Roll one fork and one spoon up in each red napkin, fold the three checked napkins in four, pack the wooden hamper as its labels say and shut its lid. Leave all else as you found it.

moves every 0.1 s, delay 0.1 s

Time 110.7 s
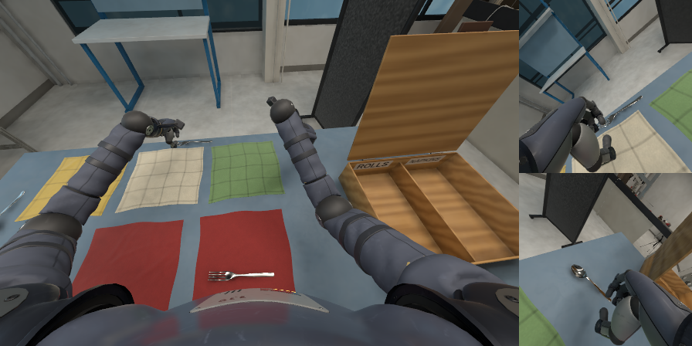C555 R544623372500600500591500542010t517529607i518565608m506543574r490540566l479539559e554607295 L421623380499599510507510401010t517471606i518435608m506457574r490460566l479461559e391594279 E500554

hold
hold
hold
R505502509500501500500e505494506 L501503510499500500500
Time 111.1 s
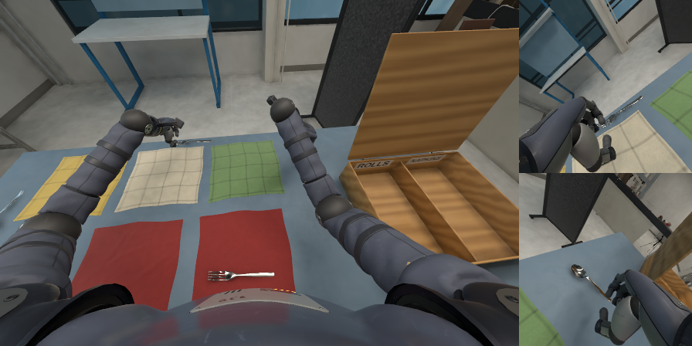C555 R544622372500600500591500542010t517529607i518565608m506543574r490540566l479539559e553608295 L421622380499599510507510401010t517471606i518435608m506457574r490460566l479461559e391594279 E500554

R509504518500503500500e509488513 L500505519498500500500
R514507524500504500500e507485515 L500507525497500500500
R516510526500505500500 L500510528496499500500
R517511524500505500500 L500512529497499499500
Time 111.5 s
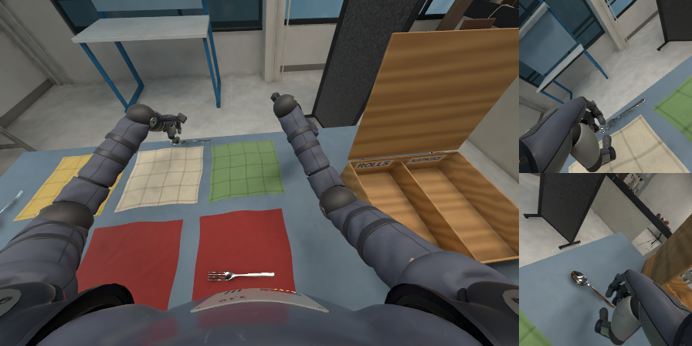C555 R547624378500600500592500539010t517529607i518565608m506543574r490540566l479539559e556603299 L421624387499600507507507401010t517471606i518435608m506457574r490460566l479461559e396594285 E500554

R517514520500505500500 L499515527497500499500
R518517514501505500500 L498518525497500500500
R518519509501504500500 L498519523497499500500t501499500i500501500
R518522506 L498521519
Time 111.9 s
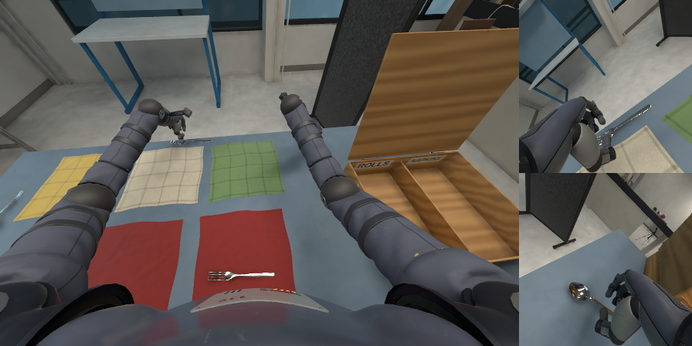C555 R556631387500600500595500531010t517529607i518565608m506543574r490540566l479539559e556598303 L421632400500600501508501400010t517471606i518435608m506457574r490460566l479461559e406591296 E500554

R517523505500502500500t500501500 L498522516
R514522503i500499500 L498521511
R511518502501502500500 L498518508
R506511500 L498511504
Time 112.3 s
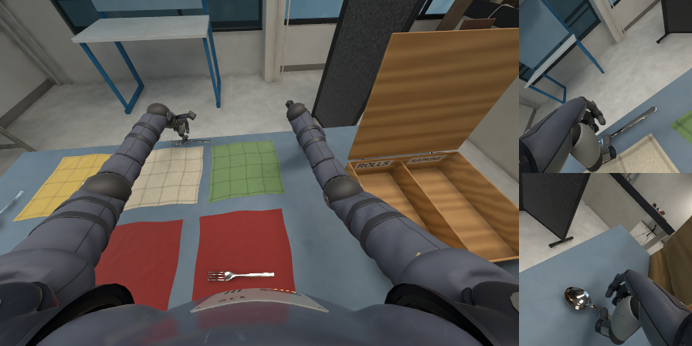C555 R562641389500600499596500528009t517530607i518565608m506543574r490540566l479539559e558598303 L420641406501600499509499400009t518470606i518436608m506457574r490460566l479461559e414590302 E500554

hold
R500500500 L500500500
hold
hold
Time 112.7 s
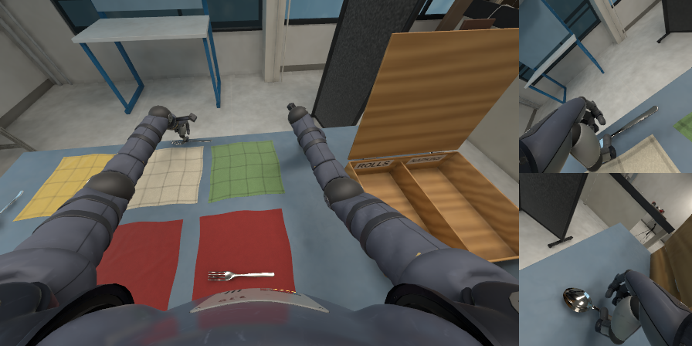C555 R563643389500600500596500527009t517530607i518564608m506543574r490540566l479539559e558599303 L420643407500600500509500400009t518470606i518436608m506457574r490460566l479461559e415590303 E500554

R499504500 L501505500
R498508500 L500511500
R497511500 L500515500
R497512500 L500516500
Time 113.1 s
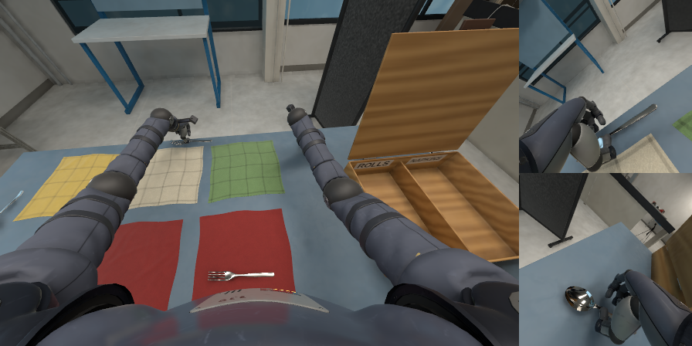C555 R563644389500600500596500527009t517530607i518564608m506543574r490540566l479539559e558599303 L420645407500600500509500400009t518470606i518436608m506457574r490460566l479461559e416590303 E500554

R498511500 L500516499
R499510500 L501513499
R499505500 L501507499
L500502500
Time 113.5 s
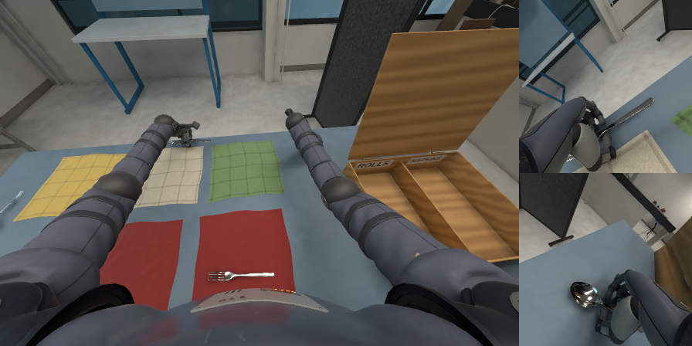C555 R562649389500600500596500527009t517530607i518564608m506543574r490540566l479539559e557599303 L420652406500600500509500400009t518470606i518436608m506457574r490460566l479461559e419591303 E500554

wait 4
L499501499
hold
Li500500501
hold
hold
R500501500t500504500i500495500 Lt499495500i500505500
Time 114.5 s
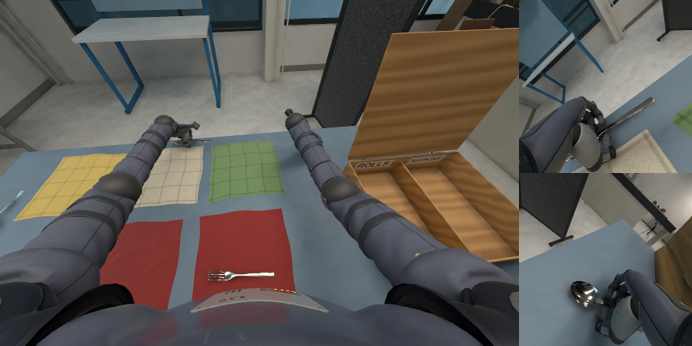C555 R562649389500600500596500527009t517530607i518564608m506543574r490540566l479539559e556599303 L420652407500600500509500400008t518470606i518437608m506457574r490460566l479461559e419591303 E500554

hold
Ri500495500 Lt500496500i501505500
Rt500502500i501495500 Li500504500
Rt500502500i501495500 L500502500t500499500i500504501
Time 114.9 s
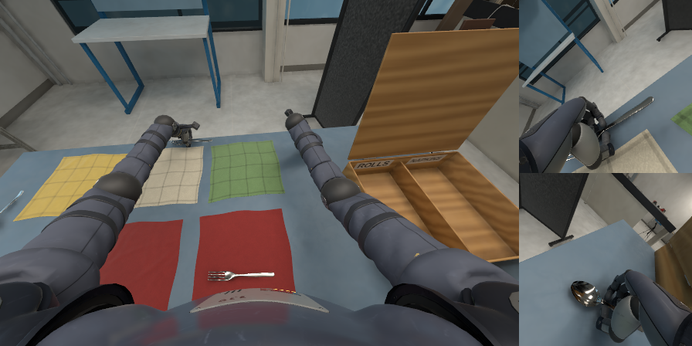C555 R562650389500600500596500527002t517534607i518559608m506543574r490540566l479539559e556599303 L420652407500600500509500400001t517465606i519442607m506457574r490460566l479461559e419591303 E500554

Rt500502500i501495500 Lt500498500i500504501
Rt500503500i500495500 Lt500497500i501504500
Rt500499500i500499500 Lt500501500i501505500
Rt500501498i500498498m500500499r500500499l500500499 Lt500499499i500502499m500500499
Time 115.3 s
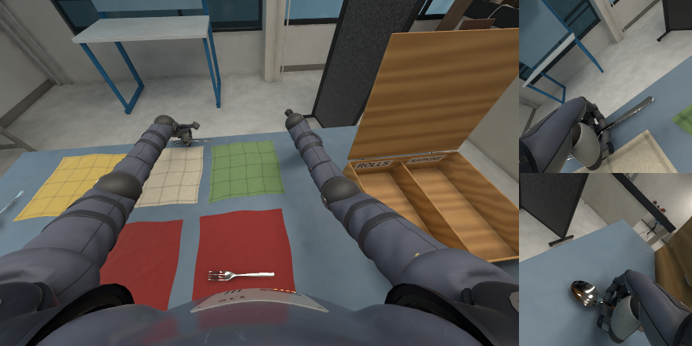C555 R562650389500600500596500527000t517536607i519554609m506543574r490540566l479539559e556599303 L420652407500600500509500400000t518464607i519446608m506457574r490460566l479461559e419591304 E500554

Rt501503497i501497497m500500497r500500497l500500497 Lt500497497i500502498m500500497r500500497l500500497
Lt501496498l501500497
Rt501504499i501496499m500500497r500500497l501501497 Lt501496498i501502499m500500497r500500497
Rm500500497r500500497 Lt500498500i500502500m500500497r500500497l501499498
